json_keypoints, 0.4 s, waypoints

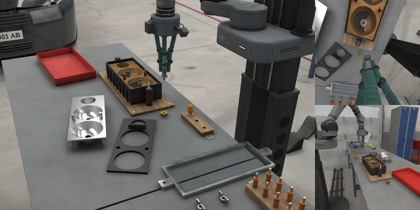R 422 6 166, 1 -1 -100, -50 -87 0, 14. Base. Camera 946 1074 667, -37 -80 -48, -91 42 0
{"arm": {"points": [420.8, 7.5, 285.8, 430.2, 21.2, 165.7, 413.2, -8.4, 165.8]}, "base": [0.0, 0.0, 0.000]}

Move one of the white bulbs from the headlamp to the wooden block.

{"arm": {"points": [373.6, 151.5, 269.1, 379.5, 160.4, 149.2, 369.3, 142.7, 149.1]}, "base": [0.0, -0.1, 0.000]}
